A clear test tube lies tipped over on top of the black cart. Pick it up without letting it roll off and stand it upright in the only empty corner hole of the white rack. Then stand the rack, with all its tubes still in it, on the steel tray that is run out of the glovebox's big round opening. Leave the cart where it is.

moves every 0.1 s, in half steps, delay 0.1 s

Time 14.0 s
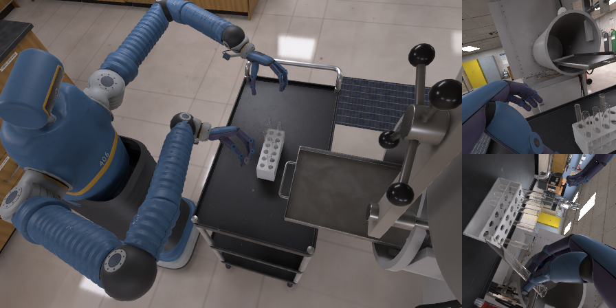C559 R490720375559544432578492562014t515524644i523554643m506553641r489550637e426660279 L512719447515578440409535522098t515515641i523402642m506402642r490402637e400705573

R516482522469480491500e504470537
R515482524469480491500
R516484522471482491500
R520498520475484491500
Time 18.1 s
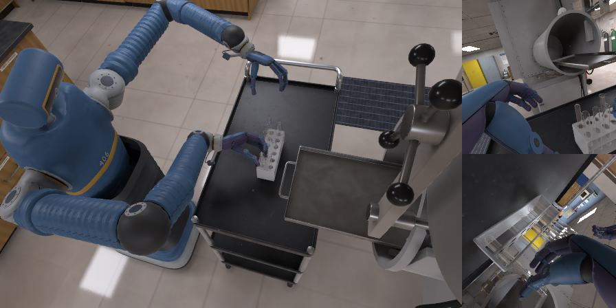C559 R501739384577511438561511578036t514515644i523566642m506565642r489566638e433659297 L512719447515578440409534522098t515515641i523402642m506402642r490402637e400705573

R487494507 L498500496498500502500
R470492521 L503510492496498504500
R450490531502500500500 L505522489492496503500
R438486535504500500500 L507526487490496503500
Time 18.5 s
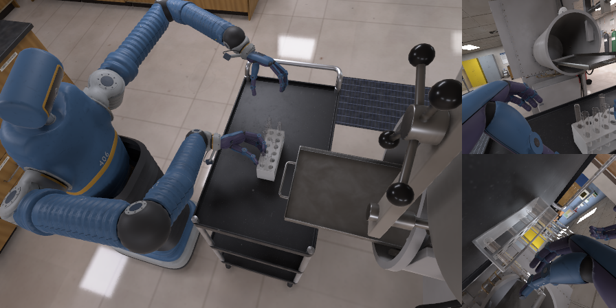C559 R497738387577511438561511578034t514516644i523566643m506565642r489567638e434659300 L512721446514577438408533520098t515515641i523402642m506402642r490402637e401706573

R438482517514504504500e506512503 L510528485489496505500
R443478484526506505500 L512532483487496505500
R453478455535508508500 L512538479487494507500
R458476443537508508500 L511538477487494507500
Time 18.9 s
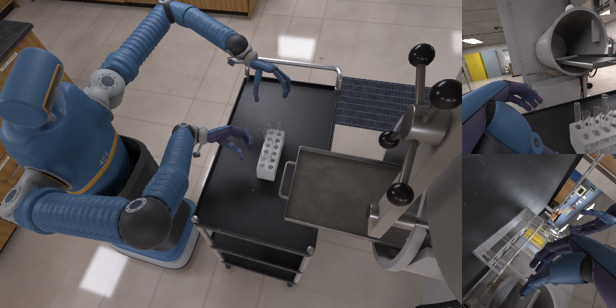C559 R485736387575521438563503577034t514516644i523566643m506565642r489567638e432660292 L515728443514572432406532515098t515515641i523402642m506402642r490402637e403708572

R462478442537508508500 L510536479485494506500
R464478442536510506500e471532412 L512538483485494506500
R464478442536510506500 L512540483485494506500e517514494
R464480442535508508500 L512542481485494506500
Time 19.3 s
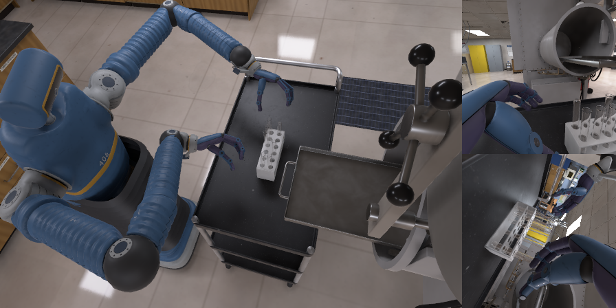C559 R477733376570542442568486572034t514516644i523566643m506565642r489567638e425666272 L518736439513565425404528507098t515515641i523402642m506402642r490402637e406711571

R464478440537508508500 L510536479485494506500
R464478440537508508500 L507536477487494507500
R464480440536508506500 L503530476489494505500
R464480440536508506500 L497522475
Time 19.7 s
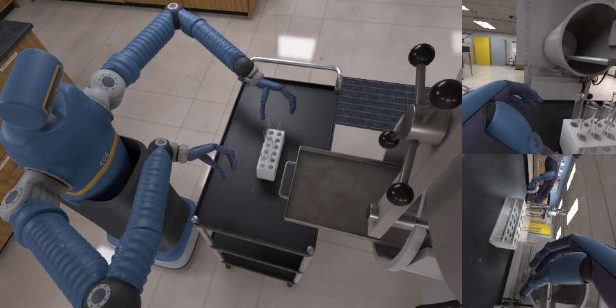C559 R470730364564561453573472562034t514516644i523566643m506565642r489567638e413672252 L521745434513558419403524501098t515515641i523402642m506402642r490402637e410716569

R464480440535510508500 L492514477496498502500
R464480440537510508500 L492508479
R468482442533508508500 L492508481498498502500
R471484449530506505500 L492506481498498502500
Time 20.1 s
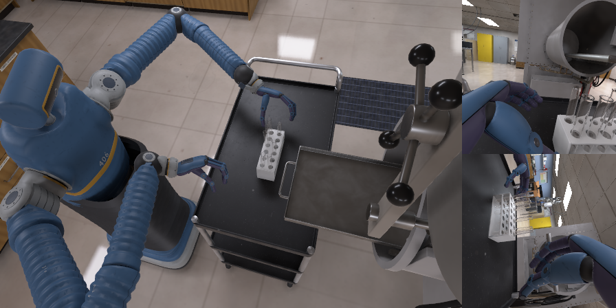C559 R463727352557575467579461548034t514516644i523566643m506565642r489567638e397679234 L520748430514556418403522499098t515515641i523402642m506402642r490402637e412719567

R478488465522504504500 L493504487
R490494483
hold
hold
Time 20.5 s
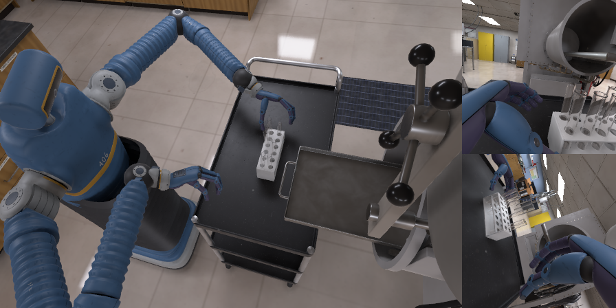C559 R459726346554580475581458542034t514516644i523566643m506565642r489567638e390681228 L519749428514555418402522498098t515515641i523402642m506402642r490402637e412720567

hold
R496496498
hold
R496496498 L496496498
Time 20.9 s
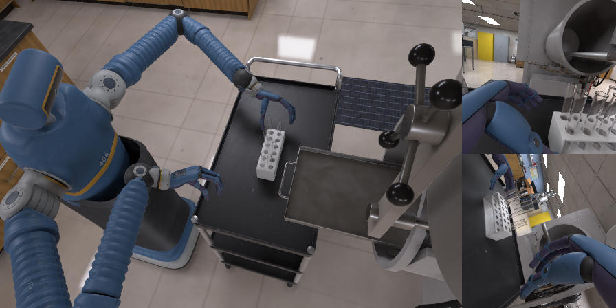C559 R459726346554580475581458542034t514516644i523566643m506565642r489567638e390681228 L519749428514555418402522498098t515515641i523402642m506402642r490402637e413720567

L498496498
L498496498
hold
hold
L494506483t500497501i500503500m500504500r500504500
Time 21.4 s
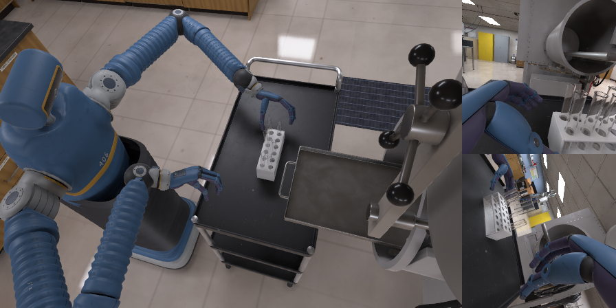C559 R459726346554580475581458542034t514516644i523566643m506565642r489567638e390681228 L519749428514555418402522498098t515515641i523402642m506402642r490402637e413720567

L490516467498500500500t500497502i500501500m500501500
R496498498 L487522456t500490502i500505500m500503500
L486522458t500501499i500501500
L488514466t500501500i500502500m500502500
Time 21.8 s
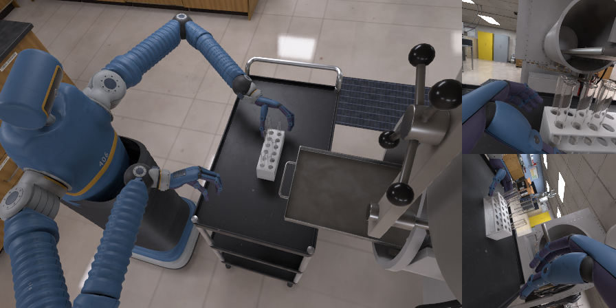C559 R459726346554580475581458542034t514516644i523566643m506565642r489567638e390681228 L517754420514554417402522498088t515508643i523406642m506405642r490405637e417727564

L490508479t499503501
L493500489
Lt500499501
R498496500
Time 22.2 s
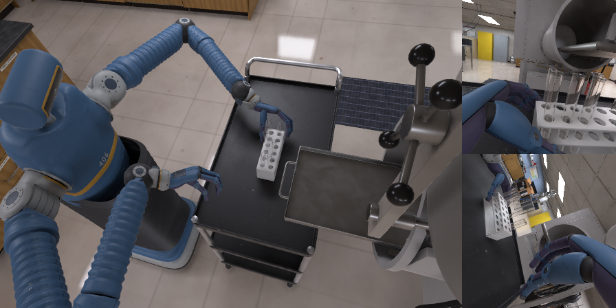C559 R459726346554580475581458542034t514516644i523566643m506565642r489567638e390681228 L516756417514554417402522498091t515512644i523406642m506406642r490405637e418729563

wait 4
L498498500
hold
hold
hold
Lt500496498i500503500m500504500r500504500
Lt500492498i500507500m500507500r500507500
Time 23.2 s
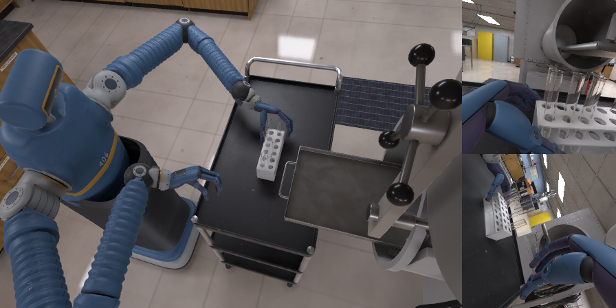C559 R459726346554580475581458542034t514516644i523566643m506565642r489567638e390681228 L516756417514554417402522498091t515512644i523406642m506406642r490405637e418729563

Lt500490499i500510500m500510500r500510500
Lt500493500i500511500m500510500r500510500
Li500511500m500511500r500511500
Lt500497498i500505500m500499500r500506500
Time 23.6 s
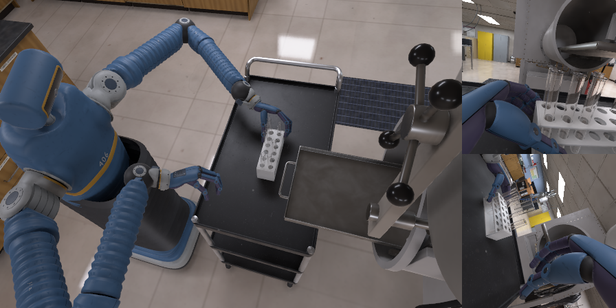C559 R459726346554580475581458542034t514516644i523566643m506565642r489567638e390681228 L516756417514554417402522498073t515505643i523418642m506415642r490417637e418729563

Lt500493503i500505499m500504499
Lt501478506i499511498m500508498r500503500
Lt501467505i498518496m500512497r500504499
Lm500512497r500505499
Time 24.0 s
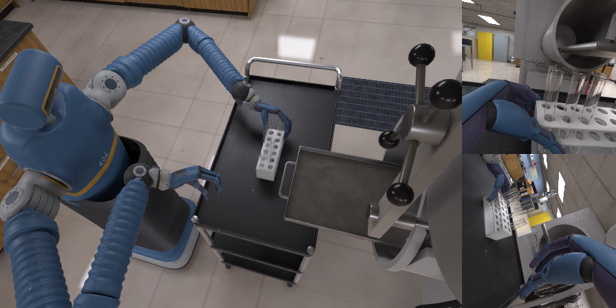C559 R459726346554580475581458542034t514516644i523566643m506565642r489567638e390681228 L516756417514554417402522498069t515502645i523420642m506416642r490421638e418729563

Lt501470502m500513497r500506499
Lr500506499
Lt501471503i500516497
hold
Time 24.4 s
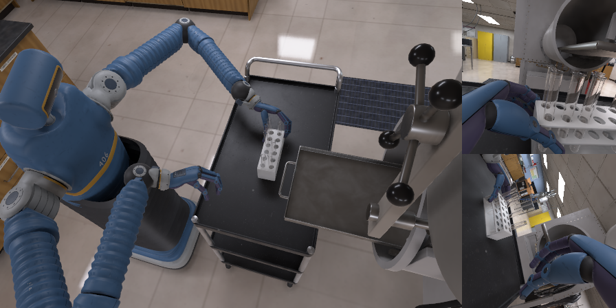C559 R459726346554580475581458542034t514516644i523566643m506565642r489567638e390681228 L516756417514554417402522498068t515501644i522420641m507416642r489420637e418729563

hold
R496492498e502508500 L498490500500500498500
R496476498e502514498 L498474498e498502496
R496458500500500498500e502510498 L498454498e495498493
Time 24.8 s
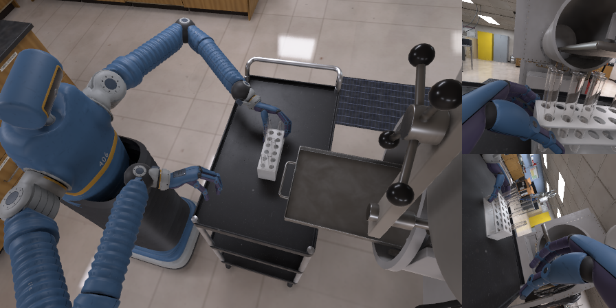C559 R459725346554580475581458542034t514516644i523566643m506565642r489567638e390682227 L517755418514555417403522498067t515501645i523421641m507416642r489420637e418729562

R496444500e500498500 L496442500e493492493
R496442500e500492502 L496440500e493492493
R498452498e500492502 L498448500e495492491
R500458498e500490502 L500454498498500500500e495492491
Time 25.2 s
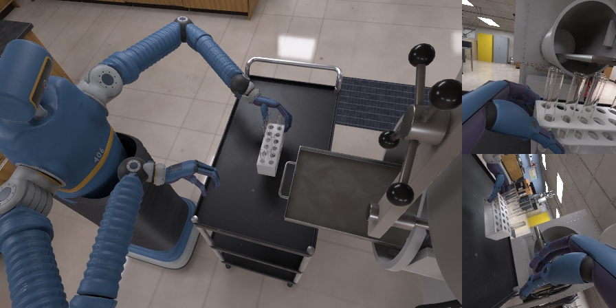C559 R459714347555580475580458542034t514516644i523566643m506565642r489567638e389680227 L516744418515555417403523498067t514501645i523421641m507416642r489420637e416726561

R498466498e500494502 L498464498e493496489
R498478498e502502502 L496478498e491504489
R498492498500500500500e502512502 L496492500e495514487
R498500498e504514500 Le499516492
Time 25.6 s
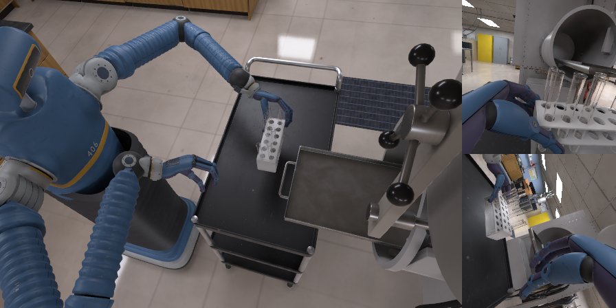C559 R459708346555580475580458542034t514516644i523566643m506565642r489567638e389679228 L516738417515554417403523498067t514501645i523421641m507416642r489420637e414726560

Re502508500
R498492498500500500500
hold
L496490498
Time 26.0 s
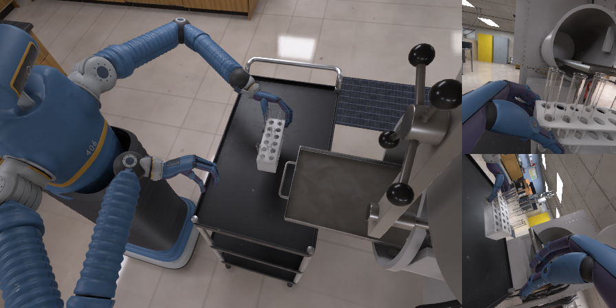C559 R459708346554580475581458542034t514516644i523566643m506565642r489567638e389680228 L517738418515554417403523498067t514501645i523421641m507416642r489420637e414726560

L499470492500500502500
L500444484
L500422478
L501408476
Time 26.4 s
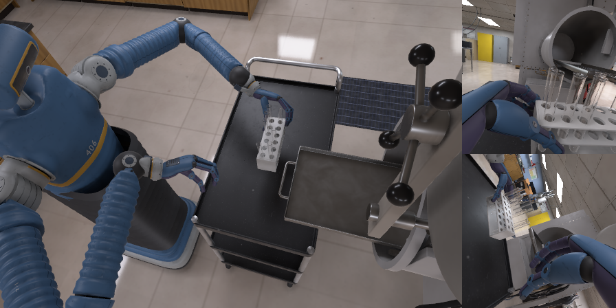C559 R459708346554580475581458542034t514516644i523566643m506565642r489567638e389680228 L517732415514554417402522498067t514501645i523421641m507416642r489420637e417725558

L499400474
L499400474
L501400472t502473503i499516498m498513497r501506500
L503402470
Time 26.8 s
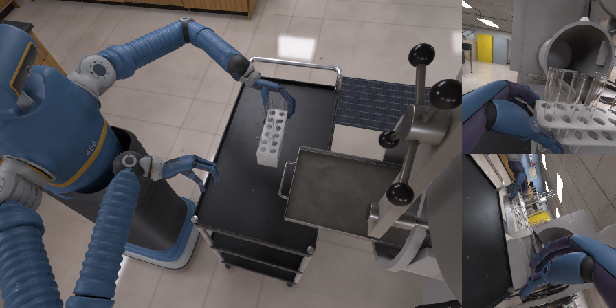C559 R459708346554580475581458542034t514516644i523566643m506565642r489567638e389680228 L518712410514555417402522498067t514501645i523421641m507416642r489420637e426723553

L509410459
L518420446498502500500
L530442429
L537464420500500502500
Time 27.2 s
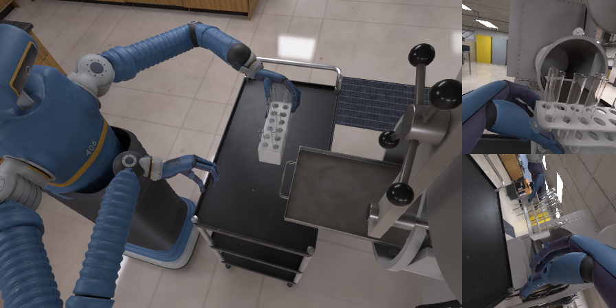C559 R459708346554580475581458542034t514516644i523566643m506565642r489567638e389680228 L521695401513554417402521498067t514501645i522422642m505417642r489421637e439724540

L542480414
L544484414
L544490414
L544490414498500500500
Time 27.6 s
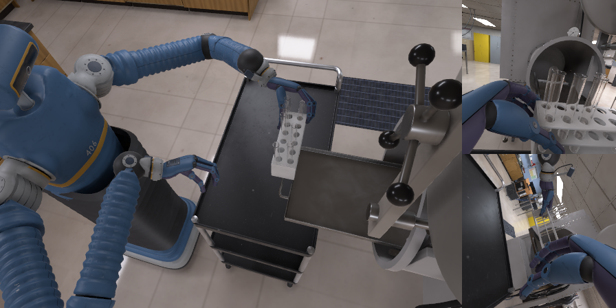C559 R459708346554580475581458542034t514516644i523566643m506565642r489567638e389680228 L531692383512555417402520499067t514501645i522422642m505417642r489421637e454728521

L544494414
R496498500 L547498419500500500500
L546510433
L542516450
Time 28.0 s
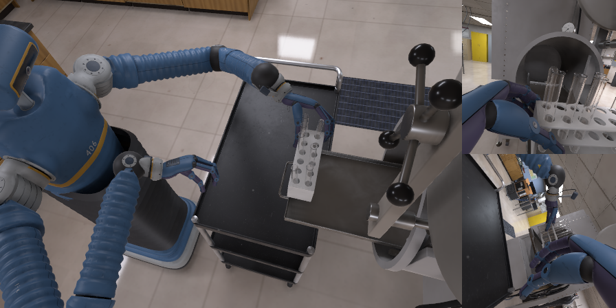C559 R459709346554580475581458542034t514516644i523566643m506565642r489567638e389680228 L541692366511555417402520500067t514501645i522422642m505417642r489421637e463729504

L538526470
L536530484498500500500
L529530493
L519526496
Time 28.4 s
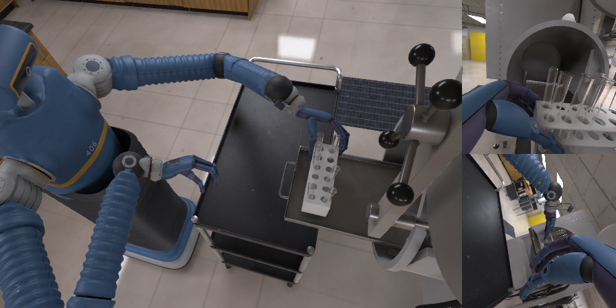C559 R459709346554580475581458542034t514516644i523566643m506565642r489567638e389680228 L550699360511555417402520500067t514501645i522422642m505417642r489421637e464731498

L508518497
L500512498
L498506500
L498504502
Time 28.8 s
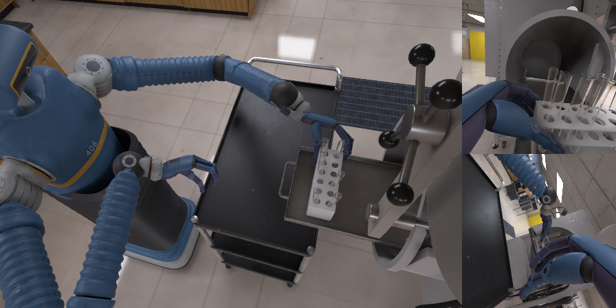C559 R459708346554580475581458542034t514516644i523566643m506565642r489567638e389680228 L552703359511555417402520500067t514501645i522422642m505417642r489421637e464733498

hold
hold
Li500514498
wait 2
L498500500t500485502i499508499m500507498r500503500
Lt500499500i500501500m500501500r500501500
Lt500501501i499500500m500499500r500499500
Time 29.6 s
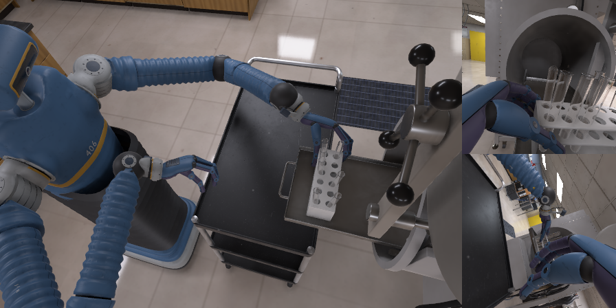C559 R459708346555580475581458542034t514516644i523566643m506565642r489567638e389680228 L552704359512555417402520499069t515502645i523421642m506416642r490421637e464733498

Lt500500501i499500500
Lt500498499i499500500m500499500r500498500
Lt499501498i500499500r500498500
Lt499506498i500496500m499495500r500494500
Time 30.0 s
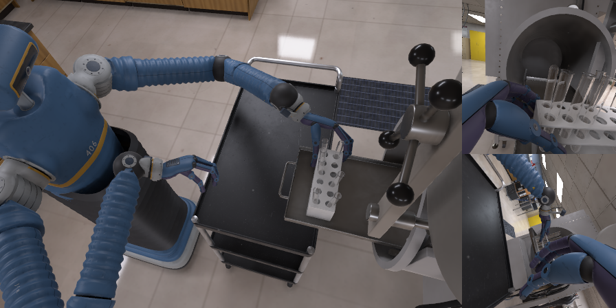C559 R459709346554580475581458542034t514516644i523566643m506565642r489567638e389680228 L552704359511555417402520500073t515505644i522419642m506414643r490419637e463733498

Lt500508499i500488500m500488500r500488500
R498496500 Lt500516496i500481499m500487499r500484500
Lt500514497i500486499m501492499r500487500
L496494500502500500500t500507499i500494500
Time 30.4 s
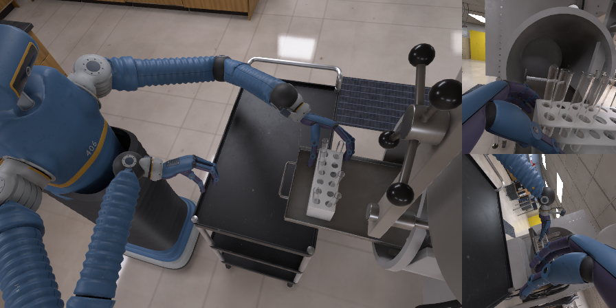C559 R459708346554580475581458542034t514516644i523566643m506565642r489567638e389680228 L552704359511555417402520499103t515519641i523401642m506401642r490403637e463733498

Lt500500501i500501500r500498500
Lt500499500
Lt500497499i500501500
Lt500497499
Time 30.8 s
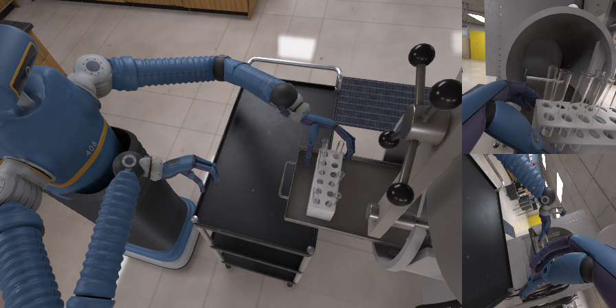C559 R459708346554580475581458542034t514516644i523566643m506565642r489567638e389680228 L552704359511555418402519500101t515518641i523402642m506401642r490401637e464733498

Lt500497500
L499492506
L504486517
L507478529
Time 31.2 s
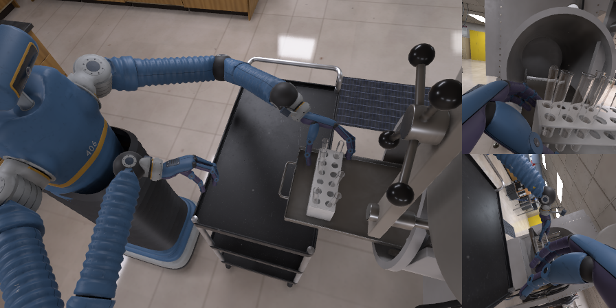C559 R459708346554580475581458542034t514516644i523566643m506565642r489567638e389680228 L552703361511555418402519500099t515515641i523402642m506401642r490401637e464732499

L510472539
L509468545
L505464549
L494458554
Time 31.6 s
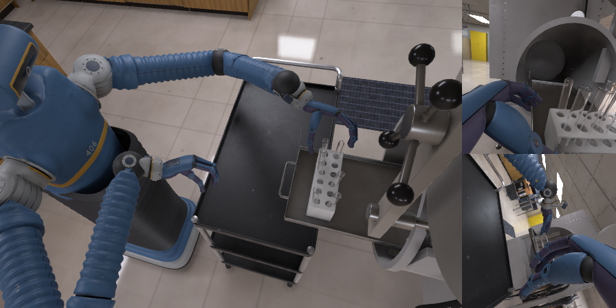C559 R459708346554580475581458542034t514516644i523566643m506565642r489567638e389680228 L554698370511555417402519500099t515515641i523402642m506401642r490401637e462728505

L483448561
L475444564
L474448555
L479462540
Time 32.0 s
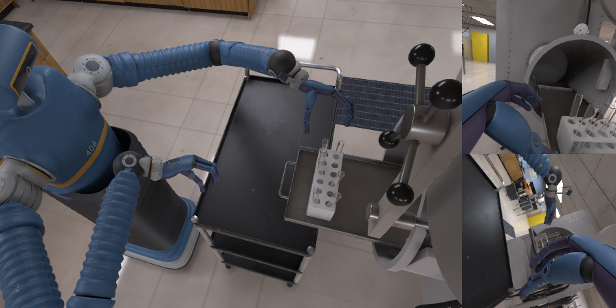C559 R459708346555580475581458542034t514516644i523566643m506565642r489567638e389680228 L550688383512555418402520499099t515515641i523402642m506401642r490401637e459723515

L488478517
hold
hold
hold
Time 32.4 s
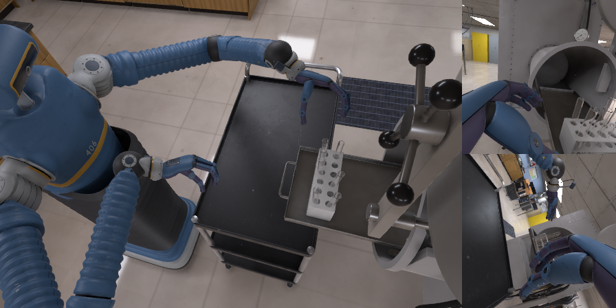C559 R459708346554580475581458542034t514516644i523566643m506565642r489567638e389680228 L549685385511555418402519500099t515515641i523402642m506401642r490401637e458721517

L496496500
hold
hold
hold
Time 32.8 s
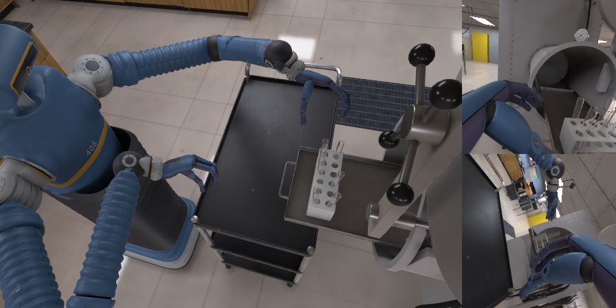C559 R459708346554580475581458542034t514516644i523566643m506565642r489567638e389680228 L549685385511555417402519500099t515515641i523402642m506401642r490401637e458721517

hold
hold
hold
hold
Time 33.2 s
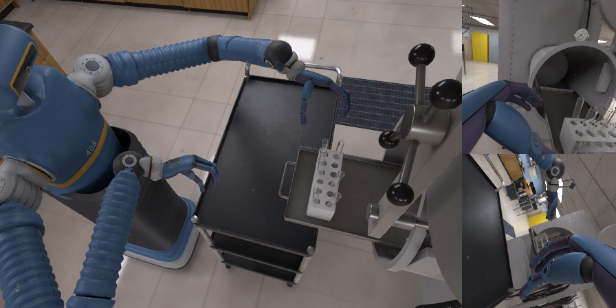C559 R459708346554580475581458542034t514516644i523566643m506565642r489567638e389680228 L549685385511555417402519500099t515515641i523402642m506401642r490401637e458721517

hold
hold
